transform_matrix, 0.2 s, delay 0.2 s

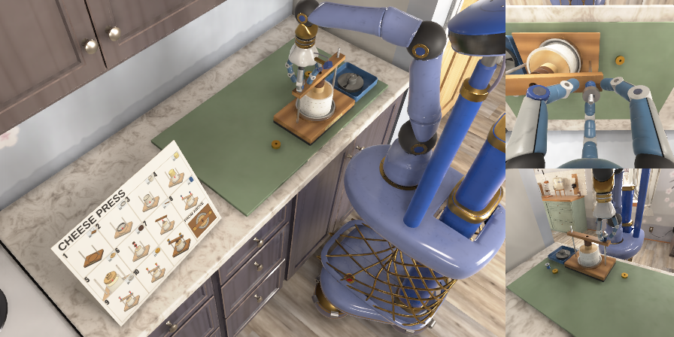R 436 102 232, -1 0 -100, 50 87 0, 38, tips 0 -27 147, 24 14 147, -23 14 147. Base. Camera -229 1039 1231, 43 -45 -78, -74 -68 -1
matrix: -0.865 0.501 -0.007 0.436 0.501 0.865 0.004 0.102 0.008 0.000 -1.000 0.232; gripper: 0.038; thumb: 0.000 -0.027 0.147; index: 0.024 0.014 0.147; middle: -0.023 0.014 0.147
base: 0.000 0.000 0.000

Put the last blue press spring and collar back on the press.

matrix: -0.865 0.501 -0.007 0.436 0.501 0.865 0.004 0.100 0.008 0.000 -1.000 0.271
